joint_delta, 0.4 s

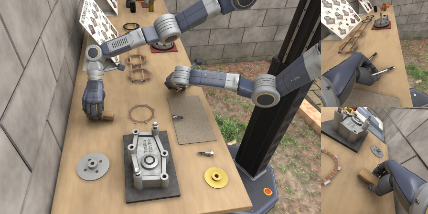R joints 27 66 -40 9 85 -68 -93, 661 -314 34, 7 10 -99, 56 82 12, 26, tips 15 25 124, 21 66 126, 3 65 126, -13 65 121, -27 60 108. L joints -59 39 12 49 36 -73 -37, 264 -288 15, -45 -2 -89, -4 100 0, 0, tips 17 -34 125, 16 -54 125, 6 -44 71, -10 -40 63, -21 -39 57. Torso joints 672. Base. Camera 850 390 718, -42 -60 -68, -83 56 1

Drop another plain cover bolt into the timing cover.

R503499500505499497504508t500495500i500505500m500505500r500504500l500505500 L499498499508499496505500t499486496i502512496m500500495r499500495l500499496 B500500500
